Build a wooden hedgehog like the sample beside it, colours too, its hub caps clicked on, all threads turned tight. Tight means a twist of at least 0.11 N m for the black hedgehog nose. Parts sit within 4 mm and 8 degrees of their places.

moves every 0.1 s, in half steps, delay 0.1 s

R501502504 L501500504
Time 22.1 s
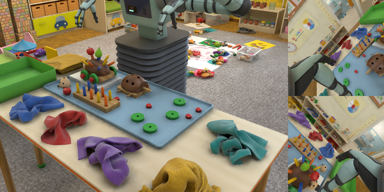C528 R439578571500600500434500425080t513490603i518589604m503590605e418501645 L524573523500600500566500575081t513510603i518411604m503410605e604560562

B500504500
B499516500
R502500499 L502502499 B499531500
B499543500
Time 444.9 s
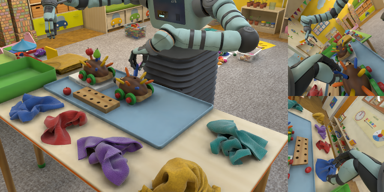C528 R406583544500600500498500400032t513517605i520561605m505562606e419565634 L494612522484597515589521459006t513469605i520452605m505451606e594578501

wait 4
L499502502
hold
hold
hold
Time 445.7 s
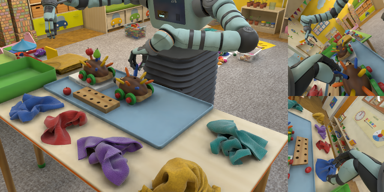C528 R406583544500600500498500400032t513517605i520561605m505562606e419565634 L494612522484597515589521459006t513469605i520452605m505451606e594578501

L501504504497500505500
L499508504496500507500
L497510505
L499512504
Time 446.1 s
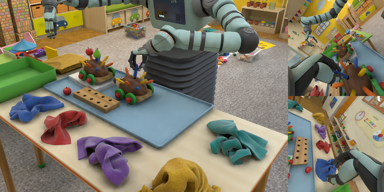C528 R406583544500600500498500400032t513517605i520561605m505562606e419565634 L494613523481597514588523459006t513469605i520452605m505451606e595579502

L499514502
L499516502
L497520505
L498524507
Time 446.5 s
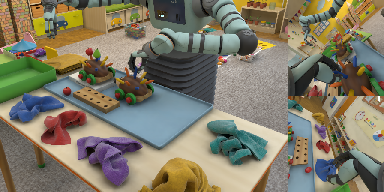C528 R406583544500600500498500400032t513517605i520561605m505562606e419565634 L493616523481597514588523459006t513469605i520452605m505451606e594581502

L499518504
L499510502
L501504502
hold
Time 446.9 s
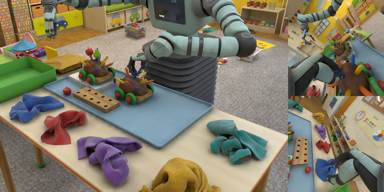C528 R406583544500600500498500400032t513517605i520561605m505562606e419565634 L492619524481597514588523459006t513469605i520452605m505451606e593583503

hold
R504510499500498500500t500498500i500502500m500502499 Lt499497499m500503498
R507524494500494500500t500492500i500508500m500508499 Lt500499500m500501500
R513548486500488500500t500491500i500509500m500509500 Lt500501500i500499500m500499500
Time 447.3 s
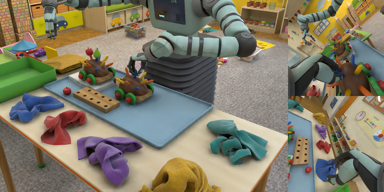C528 R406584543500600500499500400034t513516605i520563605m505563605e419566634 L493619524481597514588523459006t513470605i520452605m506451605e593583503

R518572481500482500500 L501500502t500501500i500498500m500499500
R524598473500476500500 L502494499t500502500i500497500m500498500
R529616468498472501500 L503484497500498500500t500502500i500497500m500497500
R527620470498472501500 L503468487499492496500t500506500i500494500m500494500
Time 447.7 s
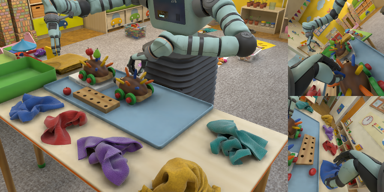C528 R411602538500600501514501401049t513508605i520571605m505571605e422574630 L493618523481597514588523459010t513472605i520449605m506449606e593583503

R524614475501476502500 L499454473496482493500t500507500i500494501m500494500
R518596481501482502500 L491442451495466489500
R513576488498488501500 L484436430495452483500
R507552496498494501500 L478438423494446479500
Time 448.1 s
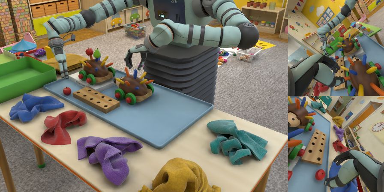C528 R415625532500600501531501405050t513508605i520571605m505571605e428586623 L491607514486599508596516476023t513478605i520443606m506443606e593574500

R502530501 L476444424493444479500
R501512502 L480458439494456483500
L487474460495470489500
L495488481497484495500
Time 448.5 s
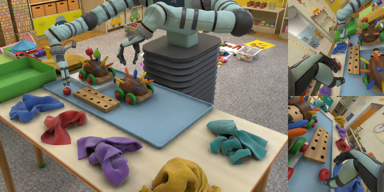C528 R415631532500600500532500405050t513508605i520571605m505571605e430590622 L487596499498600501599502511023t513479605i520443606m506443606e585561498

hold
hold
hold
R501502504
hold
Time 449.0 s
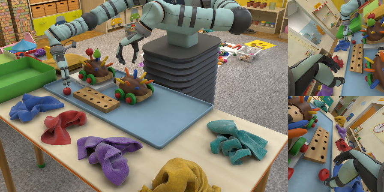C528 R415630532500600500532500405050t513508605i520571605m505571605e430590622 L487595497499600500599501515023t513479605i520443606m506443606e583560498

R501508502
R501516502
R501530502
R501542502
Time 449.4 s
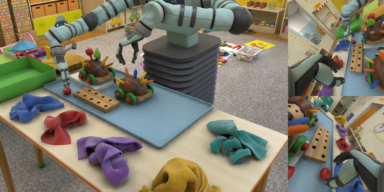C528 R415633532500600500532500405050t513508605i520571605m505571605e431590622 L487595497499600500599501515023t513479605i520443606m506443606e583560498

R500542500
R501538502
R502530501
R502520501
